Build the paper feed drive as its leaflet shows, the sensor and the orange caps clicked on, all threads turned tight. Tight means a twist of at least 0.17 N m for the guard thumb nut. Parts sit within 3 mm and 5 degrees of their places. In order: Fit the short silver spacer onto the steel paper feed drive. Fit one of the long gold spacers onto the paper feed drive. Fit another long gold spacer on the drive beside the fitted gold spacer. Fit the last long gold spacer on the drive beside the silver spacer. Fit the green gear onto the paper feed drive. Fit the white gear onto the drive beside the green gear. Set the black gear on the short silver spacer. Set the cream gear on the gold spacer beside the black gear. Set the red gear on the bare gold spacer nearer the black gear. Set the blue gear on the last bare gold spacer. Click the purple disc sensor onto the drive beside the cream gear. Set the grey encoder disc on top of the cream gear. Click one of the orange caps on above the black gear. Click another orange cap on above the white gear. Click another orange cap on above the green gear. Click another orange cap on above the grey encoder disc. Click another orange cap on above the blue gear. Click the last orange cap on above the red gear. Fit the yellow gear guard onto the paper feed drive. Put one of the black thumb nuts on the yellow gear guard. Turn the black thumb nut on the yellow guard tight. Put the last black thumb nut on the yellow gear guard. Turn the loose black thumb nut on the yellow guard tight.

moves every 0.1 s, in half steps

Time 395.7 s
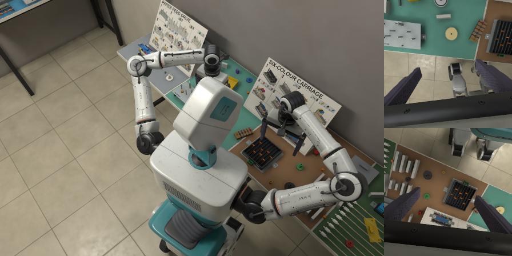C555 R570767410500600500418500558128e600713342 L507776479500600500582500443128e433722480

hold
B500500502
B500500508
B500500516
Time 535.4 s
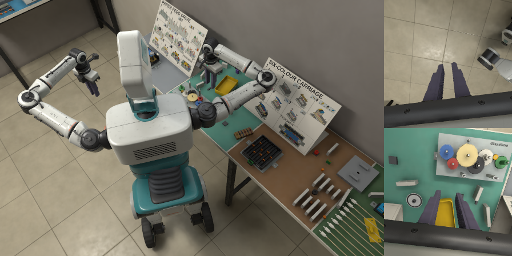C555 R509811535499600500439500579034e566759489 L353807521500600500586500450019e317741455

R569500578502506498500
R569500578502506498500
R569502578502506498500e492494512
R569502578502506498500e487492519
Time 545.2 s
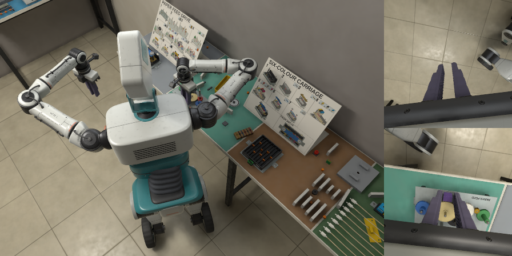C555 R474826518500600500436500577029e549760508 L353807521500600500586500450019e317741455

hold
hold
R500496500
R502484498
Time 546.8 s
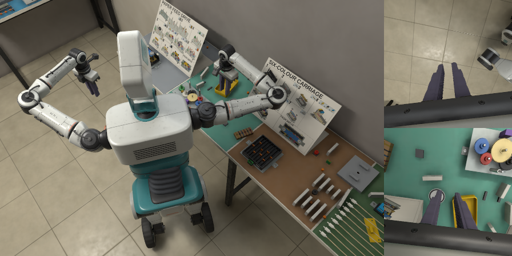C555 R528812521499600500436499576029e575763468 L353807521500600500586500450019e317741455

R585538505
R560556504e506514460 Le500500500
R535558503
R515542501
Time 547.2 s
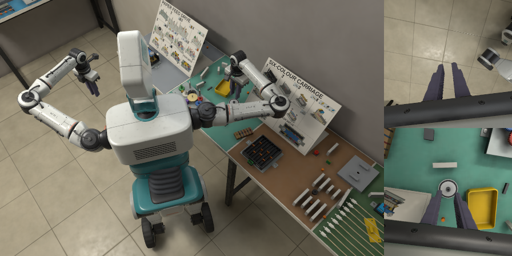C555 R539822522499600500436500576029e577766458 L353807521500600500586500450019e317741455

R504524499
hold
R500502500
hold
hold
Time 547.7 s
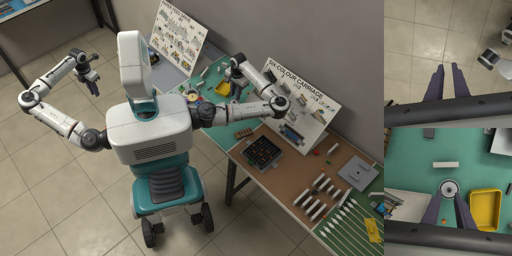C555 R540825522500600500436500576029e577766457 L353807521500600500586500450019e317741455

R498512500
R498524500
R500538500
R500546502
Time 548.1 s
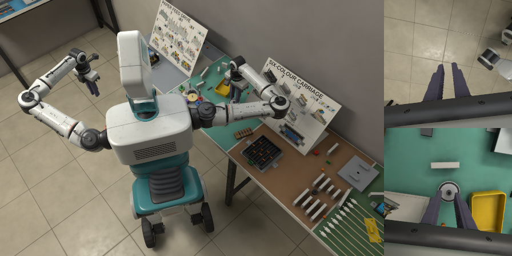C555 R539832522500600500436500577029e577766457 L353807521500600500586500450019e317741455

R500538500
R500524500
R500510500
hold
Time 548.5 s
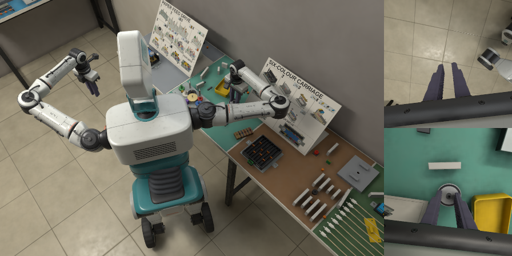C555 R539836522500600500436500577029e577766457 L353807521500600500586500450019e317741455

hold
R500500500500500500471
hold
hold
hold
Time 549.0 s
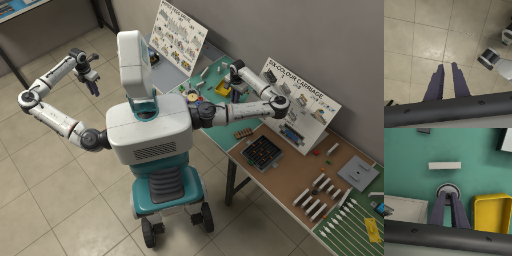C555 R539836522500600500436500577013e577766457 L353807521500600500586500450019e317741455

hold
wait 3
R500488500
R500474500
R498452500
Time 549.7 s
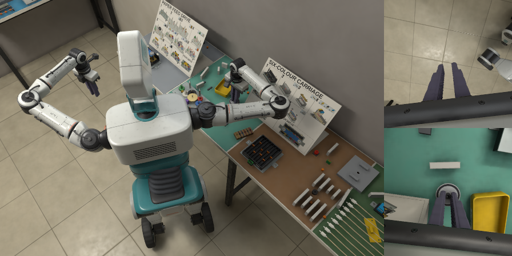C555 R539832522500600500436500577013e577766457 L353807521500600500586500450019e317741455

R496430501
R482416500
R462416502
R437434502
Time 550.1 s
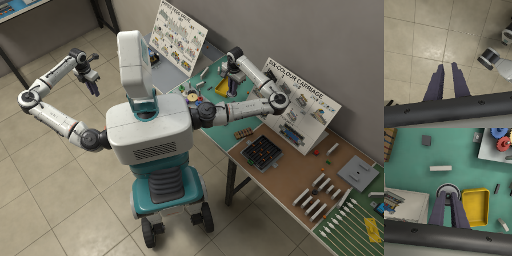C555 R533815522500600501436499577013e576765461 L353807521500600500586500450019e317741455

R415456505
R403478505
R399492506
R399500504e465480578
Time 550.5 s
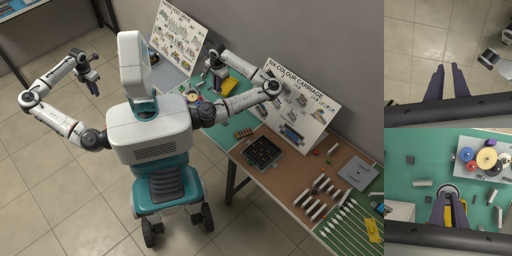C555 R512810523501600500436500577013e571762478 L353807521500600500586500450019e317741455

R399502504e460476577
R399502506e453478579
R401508506e448482576
R413520505
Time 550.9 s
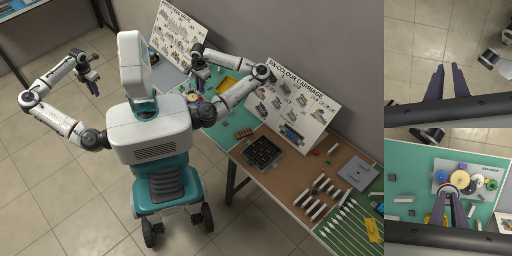C555 R490812524501600500436501577013e561757496 L353807521500600500586500450019e317741455

R431530504
R460532502
R482526502
R496514499
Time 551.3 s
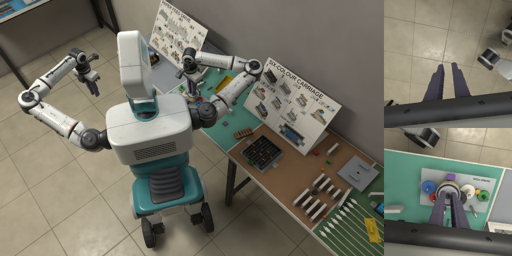C555 R482818524500600500436500577013e554757503 L353807521500600500586500450019e317741455

R500504500
hold
hold
R500506502
R499510504
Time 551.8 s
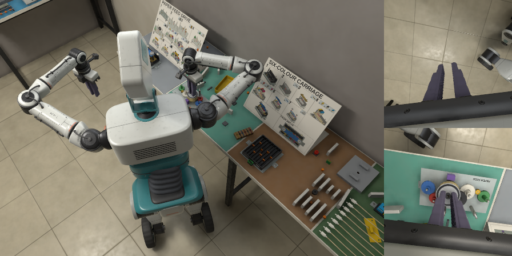C555 R482818524500600500436500577013e554758503 L353807521500600500586500450019e317741455

R498512502
R498510500
R498510500
R500510500
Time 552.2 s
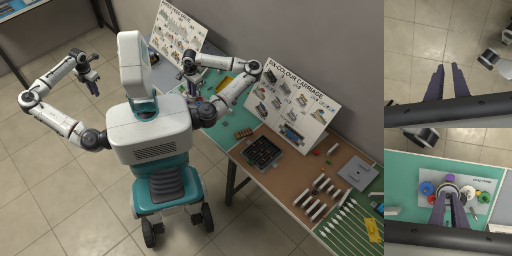C555 R482820525500600500436500577013e554759504 L353807521500600500586500450019e317741455

R500508500
hold
hold
hold
R500506500
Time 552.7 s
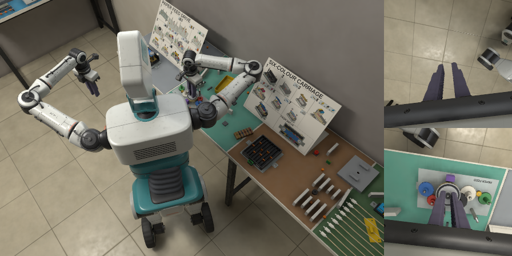C555 R482822525500600500436500577013e554759504 L353807521500600500586500450019e317741455

R500512500
R500512500
R500510500500500500510
R500506500500500500507
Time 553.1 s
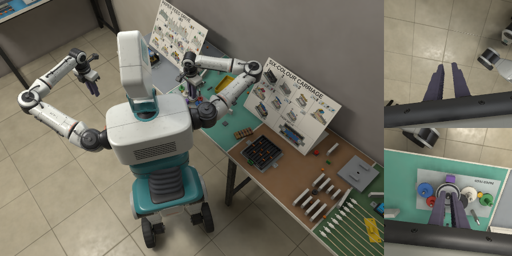C555 R482824525500600500436500577013e554760504 L353807521500600500586500450019e317741455

hold
hold
hold
hold
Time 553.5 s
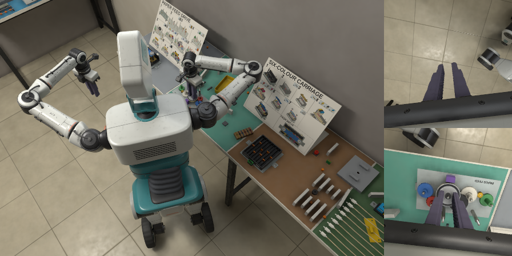C555 R482824525500600500436500576020e554760504 L353807521500600500586500450019e317741455

hold
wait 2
R502490502
R505474503500500500507
R517454505
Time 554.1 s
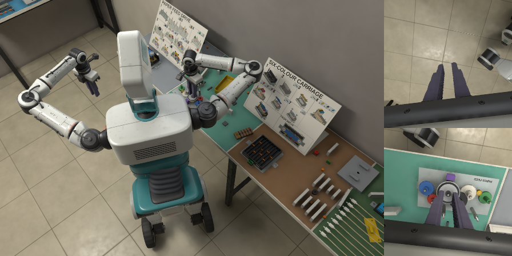C555 R483821525500600500436500576020e554759503 L353807521500600500586500450019e317741455

R536444507500504500500
R553452512502516498500
R562468516501528496500
R569484517501536496500
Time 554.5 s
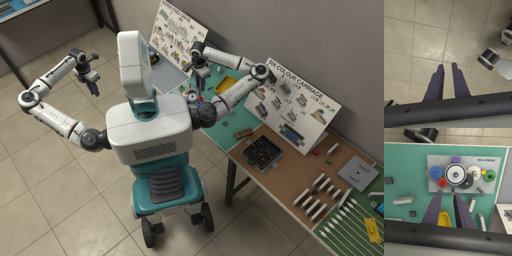C555 R495811528502600501448500585027e560757497 L353807521500600500586500450019e317741455

R571494518503536495500
R573498518503536495500
R573498518501536494500
R573500518501536494500
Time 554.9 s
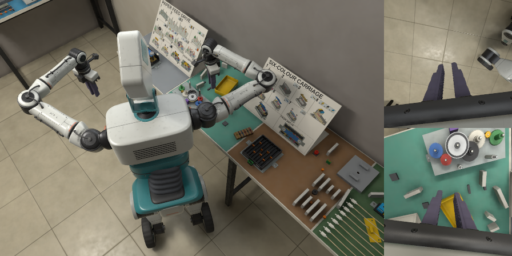C555 R509810532505600501470500595027e566759489 L353807521500600500586500450019e317741455

R573500518503536493500
R575500516501536494500
R573500516501536494500
R573500516501536494500
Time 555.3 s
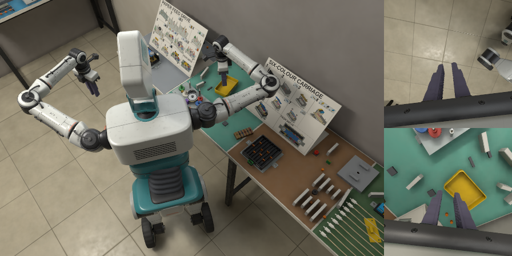C555 R527810536510600500501500600027e569761482 L353807521500600500586500450019e317741455

R573500518501536494500
R573500516499536494500
R573500516499536494500
R573500516499536494500
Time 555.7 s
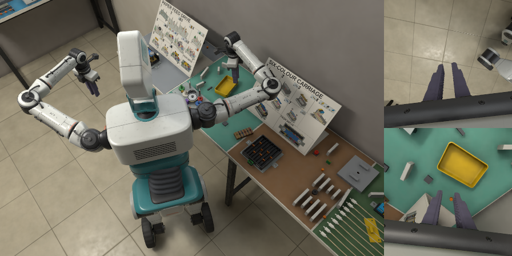C555 R544810540513599496529501596027e571762479 L353807521500600500586500450019e317741455

R572500514499536494500
R573502516499536494500
R571506516499536494500
R568514515499534494500e497494507
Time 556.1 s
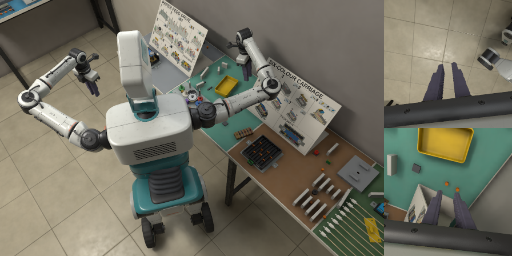C555 R560811543514598490555501584027e571762480 L353807521500600500586500450019e317741455

R564526514497532495500e497494507 Le498504498
R551546512499520496500
R539558511
R524550505
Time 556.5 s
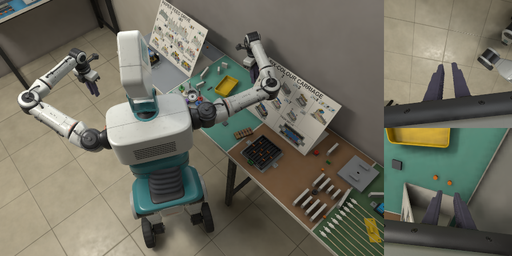C555 R569820545515598487564501576027e571762480 L353807521500600500586500450019e317742455

R509532502
R500516502
hold
hold
hold
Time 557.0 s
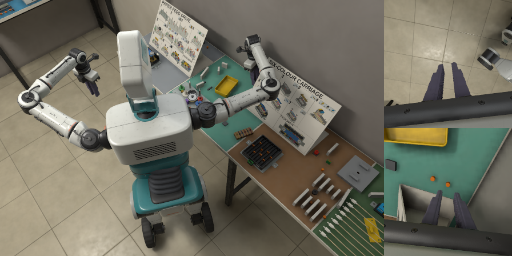C555 R570825546515598487564500577027e571763480 L353807521500600500586500450019e317742455

R500508498
R498518498
R498532498
R498542500
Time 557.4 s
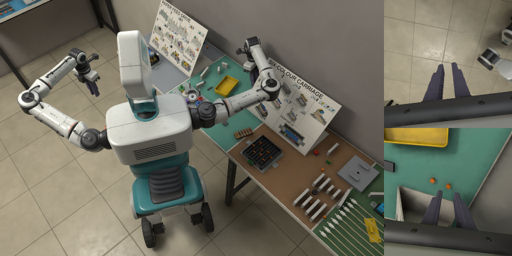C555 R570829545515598487564500577027e571763480 L353807521500600500586500450019e317742455

R498544500
R498538500
R500526500
R500516500
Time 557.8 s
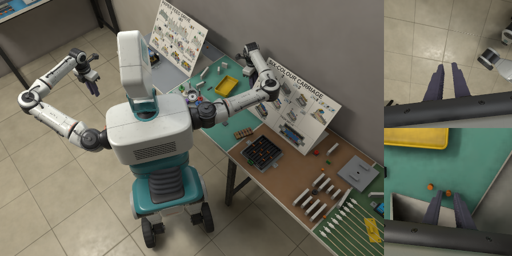C555 R570837545515598487564500577027e571764480 L353807521500600500586500450019e317742455

R500508500
hold
R500500500
R500500500500500500473
hold
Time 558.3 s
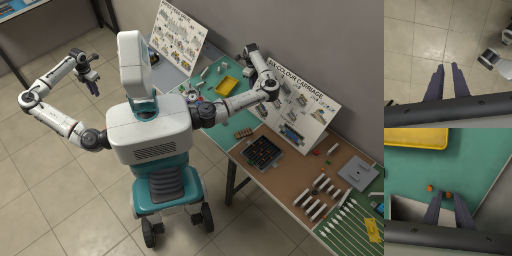C555 R570838545515598488564500577027e571765480 L353807521500600500586500450019e317742455

hold
hold
hold
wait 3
R500486500
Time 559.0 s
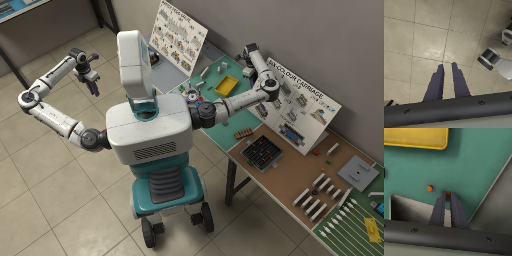C555 R570838545515598487564500577012e571765480 L353807521500600500586500450019e317742455

R500468500
R500442500
R496420499
R477408497
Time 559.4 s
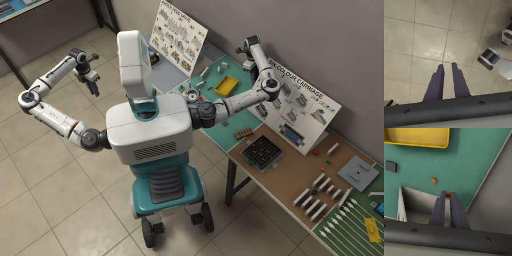C555 R569823545515598488564500577012e571763479 L353807521500600500586500450019e317742455

R456410493
R429432490
R408458488
R395480486e485484526
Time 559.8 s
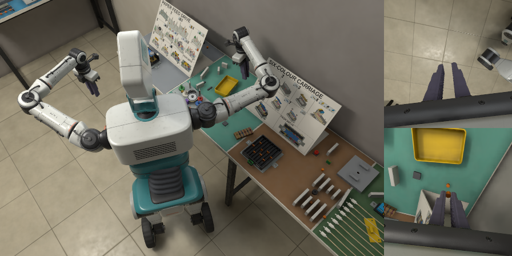C555 R552810543516598488564499577012e569761483 L353807521500600500586500450019e317742455

R391494485
R391500485
R389504484
R389502486
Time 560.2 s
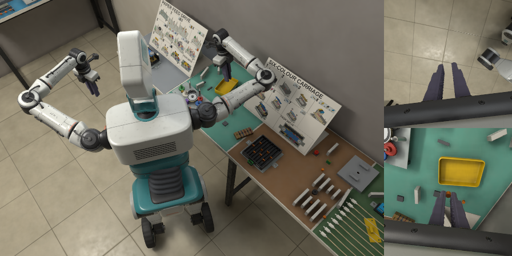C555 R531810540516598488564499577012e565758490 L353807521500600500586500450019e317742455

R389502486
R389502486
R391502485
R391502485e447476551
